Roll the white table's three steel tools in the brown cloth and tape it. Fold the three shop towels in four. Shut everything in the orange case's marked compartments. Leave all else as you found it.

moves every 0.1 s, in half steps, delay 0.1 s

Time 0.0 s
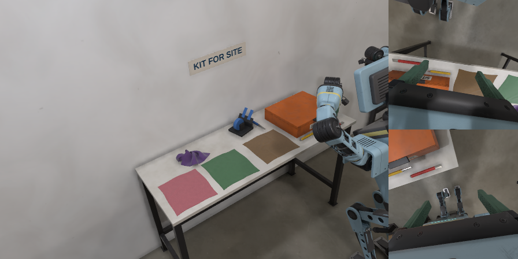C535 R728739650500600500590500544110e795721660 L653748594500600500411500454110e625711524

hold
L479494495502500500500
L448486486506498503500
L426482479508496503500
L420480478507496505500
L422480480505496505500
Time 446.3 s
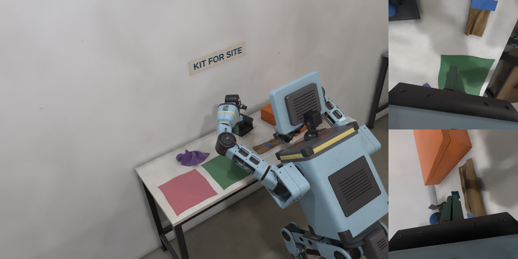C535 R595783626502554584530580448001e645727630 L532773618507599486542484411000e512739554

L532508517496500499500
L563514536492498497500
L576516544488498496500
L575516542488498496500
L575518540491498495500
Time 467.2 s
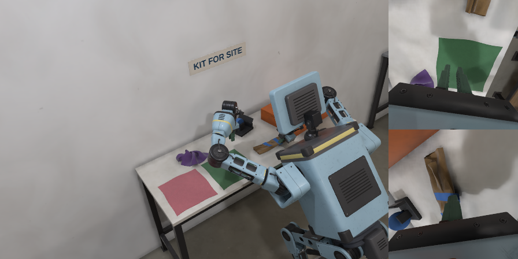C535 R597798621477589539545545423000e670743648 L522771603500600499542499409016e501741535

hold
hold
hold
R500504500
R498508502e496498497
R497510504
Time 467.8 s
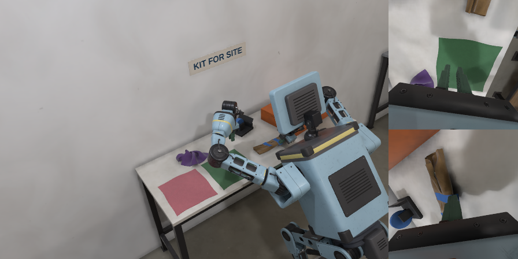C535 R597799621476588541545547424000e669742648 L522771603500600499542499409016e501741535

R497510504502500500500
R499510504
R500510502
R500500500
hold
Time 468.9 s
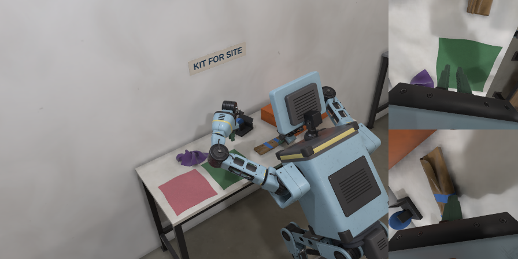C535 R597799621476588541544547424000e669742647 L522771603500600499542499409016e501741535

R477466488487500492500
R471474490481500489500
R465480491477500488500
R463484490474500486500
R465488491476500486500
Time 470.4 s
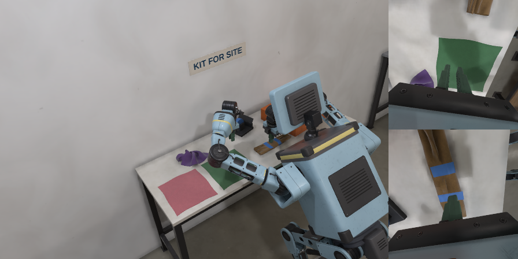C535 R581793616497600505550505413000e653746644 L522771603500600499542499409016e501741535

R488522496491500495500
R494520499494500497500
R498516500
R500512500
hold
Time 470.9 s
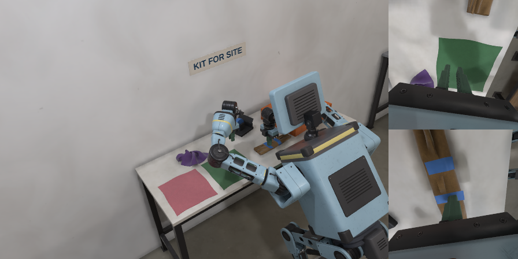C535 R580798616500600500550500413000e651749644 L522771603500600499542499409016e501741535

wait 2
R500502500
R500508500
R500512500e500500500
R500512500e500500500
R500508500
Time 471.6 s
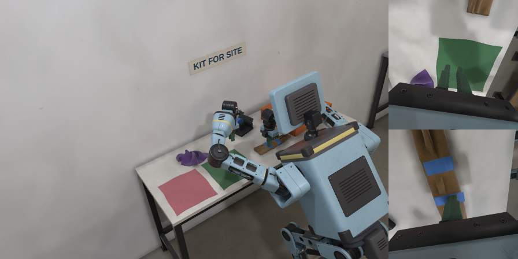C535 R580799616500600500550500413000e651750644 L522771603500600499542499409016e501741535

R500504500
R500500500
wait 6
R500502500
R500504500
R500508500
hold
R500508500
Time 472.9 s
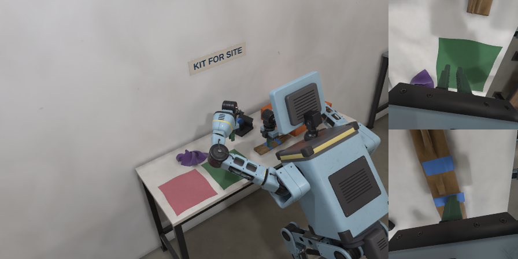C535 R580800616500600500550500413000e651750645 L522771603500600499542499409016e501741535

hold
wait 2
R500502498509500505500
R501496494519500511500
R503492492523500512500
R503490492524500512500
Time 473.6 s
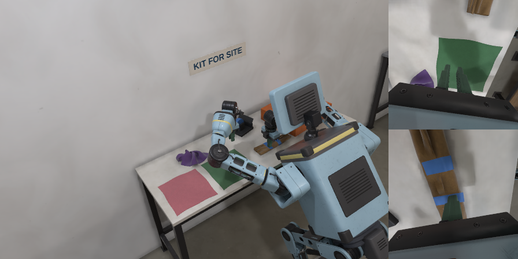C535 R580799615495600508550510414000e652748644 L522771603500600499542499409016e501742535

R503492492524500514500
R505496493522500514500
R505500493522500514500
R505502493522500514500
R505502493521500511500
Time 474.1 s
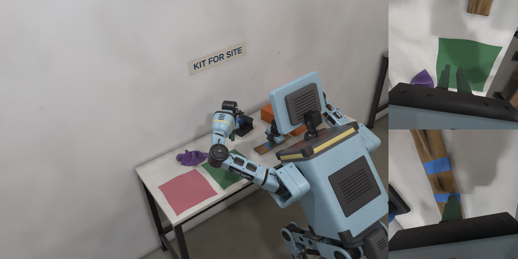C535 R581798613482593532546537419000e652741642 L522771603500600499542499409016e501742535

R503502492519500509500
R503502494513500506500
R502500498508500503500
R502500500504500503500
R500500500
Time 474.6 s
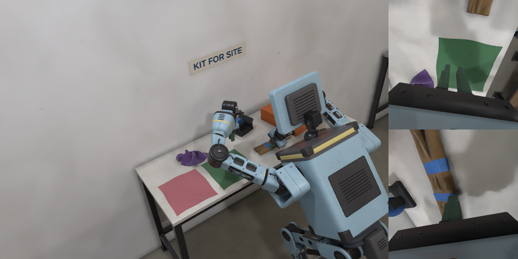C535 R582798612476588541544548424000e651739641 L522771603500600499542499409016e501742535

hold
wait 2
R500502500
R500508502
R497510504
R497510504
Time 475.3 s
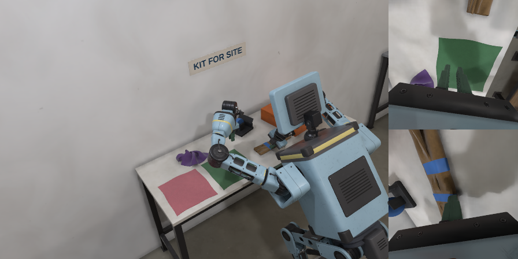C535 R582800612476588541544548424000e651740641 L522771603500600499542499409016e501742535

R497510504
R499512504
R500498500
hold
R500500500
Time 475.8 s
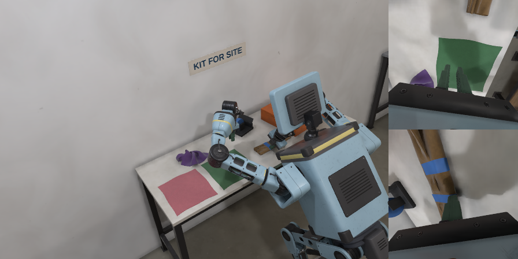C535 R581800612476588541544548424000e651740641 L522771603500600499542499409016e501742535

hold
hold
hold
R502476500496500497500
R504452501493500495514
R505442505487500494507
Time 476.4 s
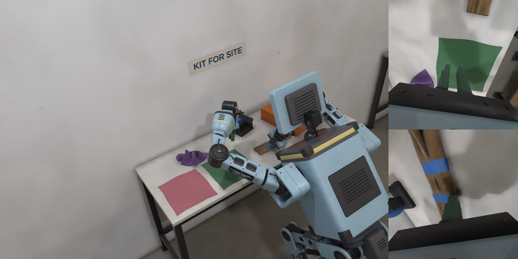C535 R582797612477589540545546423000e652738641 L522771603500600499542499409016e501742535

R506446511481498489500
R507448521476500486505
R508446526472500484509
R508446526470500483500
R506448525472500484504
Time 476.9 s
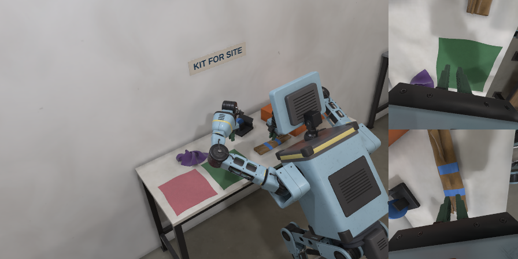C535 R584782617488597520549524416013e657737643 L522771603500600499542499409016e501742535

R507452523474500486500
R505458519477500488500
R504470515485500492500
R503482509491500495500
R501492504
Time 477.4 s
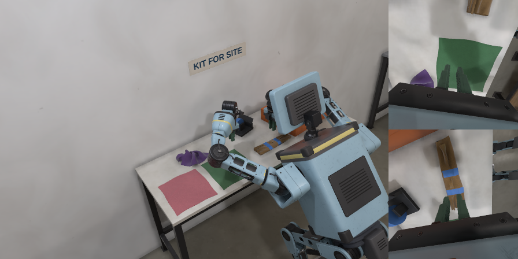C535 R585771622499600501550502414017e657737642 L522771603500600499542499409016e501742535

R500498502500500498500
hold
hold
hold
R500494498e500494498 L500492500e499504504
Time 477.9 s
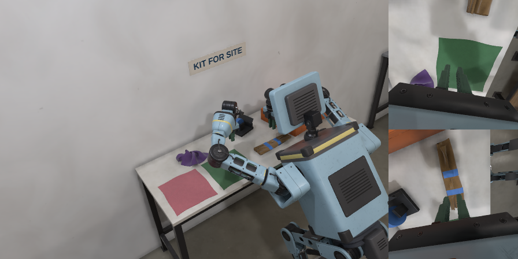C535 R585770622500600500550500414017e656737642 L522771603500600499542499409016e501742535

R500482498e498490498 L500480498e499502508
R500468498e496484497 L502470498e501494508
R500458500e496478497 L502460500e503486509
R500450500e497470493 L500450500e505478509
R500450500e497466493 L500448500502500500500e507472507
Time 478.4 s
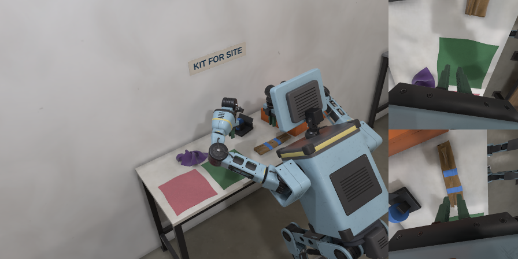C535 R585762622500600500550500414017e655732641 L523763603500600500542500409016e501739537

R500454500502500500500e497466493 L500454500e505470505
R500458500e499464494 L500458500e506466503
R500456500e499462494 L500456500e508458499
R500458500e499464494 L500458500e506458499
R500456500e499464494 L500456500e506456499
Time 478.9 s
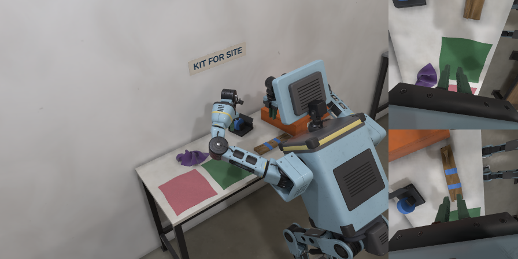C535 R585750622500600501550501414017e655722639 L522750603500600500542500409016e503729537

R500456500e499462494 L500456500e506454499
R500456500e501462494 L500456500e506454499
R500460500e501464494 L500460500e506458499
R500462500e499466494 L500464500e506462499
R500468500e499472496 L500468500e504466499
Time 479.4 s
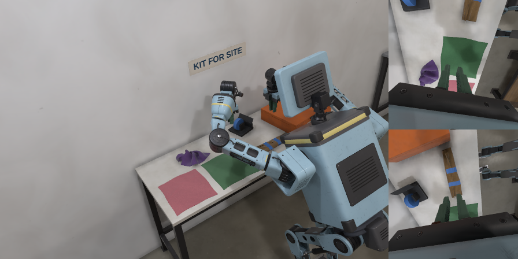C535 R586739622500600501550501414017e655714638 L522739603500600500542500409016e504719537

R498464500e499468496 L500464500e504462499
R500458502e499462494 L500458500500500500500e506458499
R500458500e501464494 L500460500e506458501
R500466500e501468496 L500466500e506464501
R498474502498500500500e503472496 L500474502e504470501
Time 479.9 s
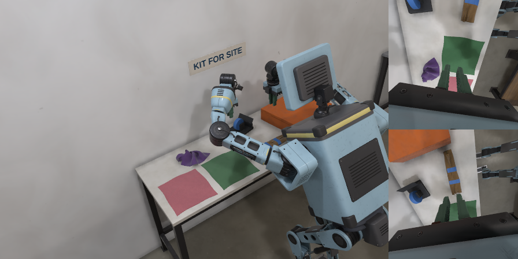C535 R586728622500600501550501414017e655703636 L522729603500600500542500409016e506707537

R500486502e500484500 L500486502498500500500e504480501
R500498502 L500498502
hold
hold
hold
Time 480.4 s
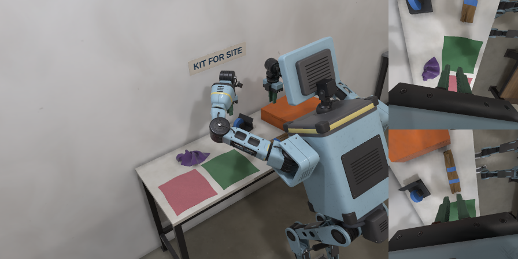C535 R585726622500600500550500414017e655701636 L522727603500600499542499409016e506705537

hold
B500501500
B501505500
B502512500
B503520500
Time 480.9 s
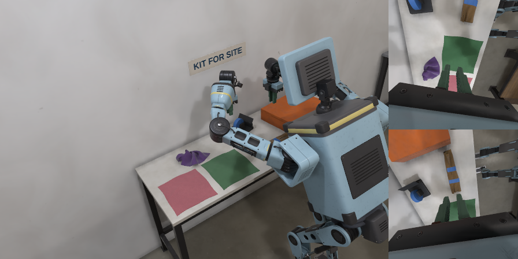C535 R585726622500600500550500414017e654701635 L522726603500600499542499409016e506705536

B503527499
B504531499
B505532500
B505532500
B504530499
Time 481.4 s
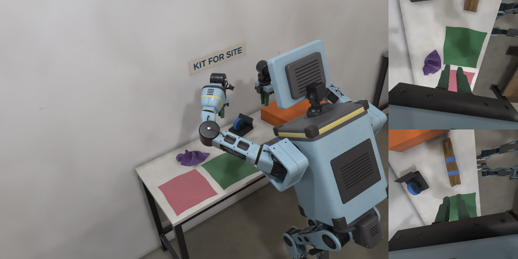C535 R570726616500600500550500414017e638701629 L507726597500600499542499409016e489705530

B503526499
B503520500
B502513500
hold
hold
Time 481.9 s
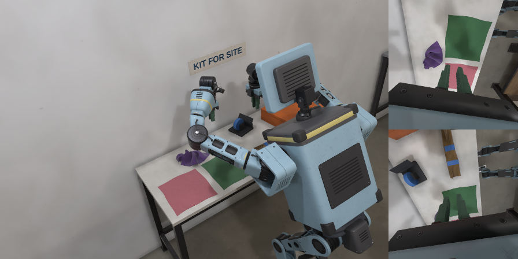C535 R559726612500600500550500413017e629701625 L496726593500600499542499409016e480705527

hold
hold
hold
hold
hold
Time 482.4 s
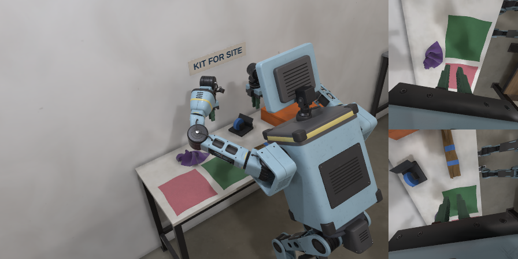C535 R560726612500600500550500413017e629701625 L497726593500600499542499409016e481705527

hold
R536508516504498503505e550484514
R572518529509498505508e602472524
R594520537511498508500e622468521
R594520537509498507512e619486516
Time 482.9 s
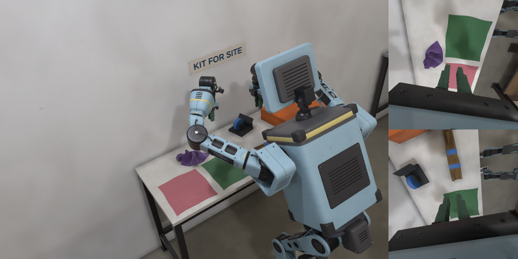C535 R567727615498600504551504414017e639698628 L497726593500600499542499409016e481705527

R590518536509496507500e609508515
R588522536509496505504e603524512
R587520538509498507500e602528506
R589520538509498507503e602528497
R590520536509498505500
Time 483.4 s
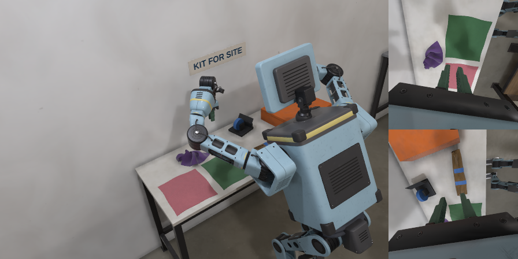C535 R591733626491599512552515416033e669700632 L497726593500600499542499409016e481705527

R588522534509496505504
R586522533511496508500
R586524533513498508500
R582530531513498508500
R577536528515496510503
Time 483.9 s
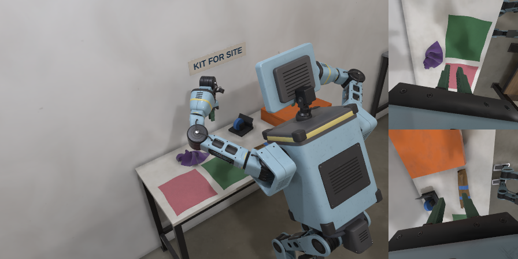C535 R617740636482596523553529420040e703713625 L497726593500600499542499409016e481705527

R575542526517494511500
R575542526517494511500
R575542524517496511500
R575542524516496513504
R573544523516496513500
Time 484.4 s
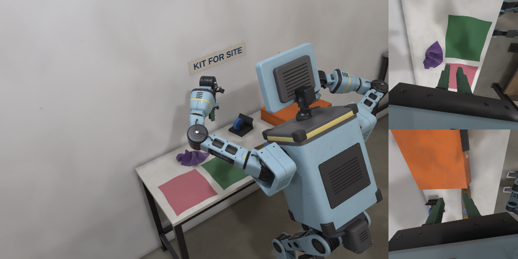C535 R635750643472590534553544428043e723722610 L497726593500600499542499409016e481705527

R573544523518496513500
R571546525518496513500e555526395
R567546526517496511500e541524407
R558550531515496510500e528518425
R549552534515496510500
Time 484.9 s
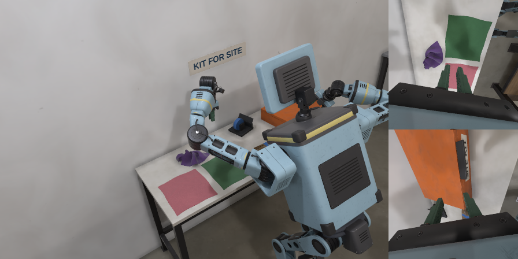C535 R656763650460578547550562439047e742730579 L497726593500600499542499409016e481704527

R541554535513496510500
R534548529509498507500
R523534522507498505500
R514520512
R505508505
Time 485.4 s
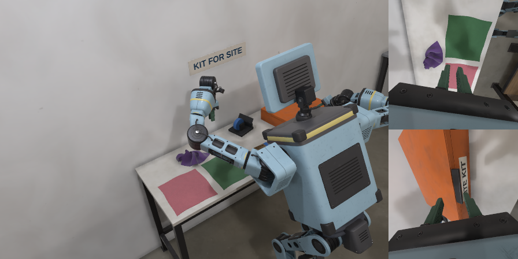C535 R665775657453571553547570447047e743730573 L497726593500600499542499409016e481704527

hold
R500500500
R500500500
hold
R497504504
R495506505
R495508507
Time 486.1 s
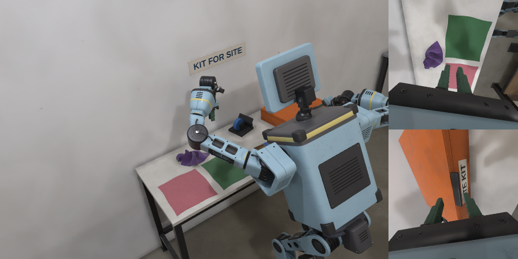C535 R665777659453571553547571447047e743730573 L497726593500600499542499409016e481704527

R495508507
R495508505
R495508505
R495510507
R497508508
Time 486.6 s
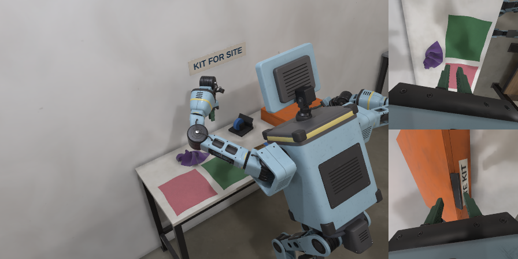C535 R664779660453571553547571447047e742730576 L497726593500600499542499409016e481704527

R497508506
R495508505
R495508507
R495508507
R495508505
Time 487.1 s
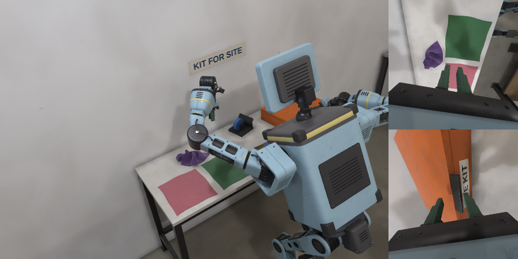C535 R663781662453571553547571447047e741729579 L497726593500600499542499409016e481704527

R495508505
R495508507
R495508507
R497510506
R497510506
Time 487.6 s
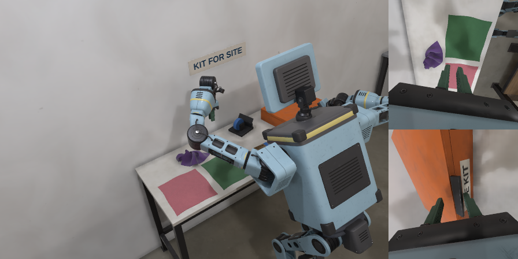C535 R661783664453571553547571447047e741729582 L497726593500600499542499409016e481704527

R495508507
hold
hold
R500500500
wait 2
R500494500
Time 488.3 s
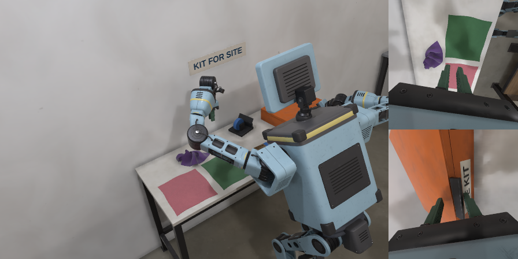C535 R661785665453571553547571447047e740729583 L497726593500600499542499409016e481704527

R500484500
R500470500500502500500e505506493
R500456502502504500494e505506491
R497446504e501504494
R497440506500502500491
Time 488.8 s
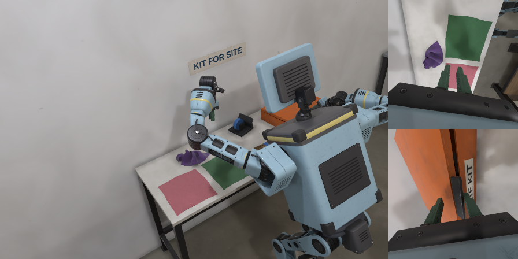C535 R661779665454571554546571446048e740730582 L497726593500600499542499409016e481705527

R495438509500504500500
R492436513502504500496
R490434515502504500500
R487436516
R490458511500502500500
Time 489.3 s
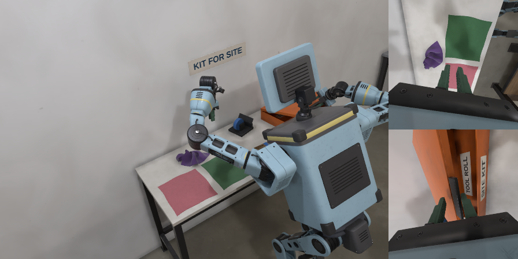C535 R660763667456571555544571445036e740729584 L497726593500600499542499409016e481704527

R495482505
hold
hold
R493474509502502500497
R487450518
